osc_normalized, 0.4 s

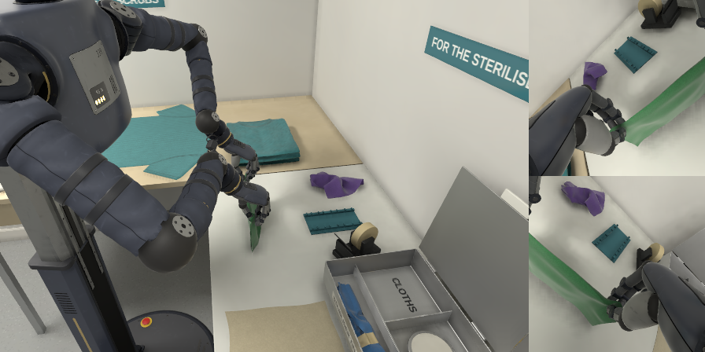R 412 85 968, 0 -1 -100, 93 36 0, 0, tips 16 39 124, 21 52 126, 4 52 125, -13 47 122, -27 50 110. L 365 280 968, 0 0 -100, -100 -9 0, 1, tips 15 -41 122, 21 -55 124, 4 -57 124, -13 -53 122, -28 -55 109. Base. Camera 496 -663 1611, -6 83 -56, 100 6 -1

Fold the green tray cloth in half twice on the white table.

[-0.048, -0.010, -0.029, 0.000, 0.000, 0.000, 1.00, 0.000, 0.000, 0.000, 0.000, 0.000, 0.000, 0.000, 0.000, 0.000, 0.000, 0.000, 0.000, 0.000, 0.000, 0.000, -0.030, -0.004, -0.008, 0.000, 0.000, 0.000, 1.00, 0.000, 0.000, 0.000, 0.000, 0.000, 0.000, 0.000, 0.000, 0.000, 0.000, 0.000, 0.000, 0.000, 0.000, 0.000, 0.000, 0.000, 0.000]
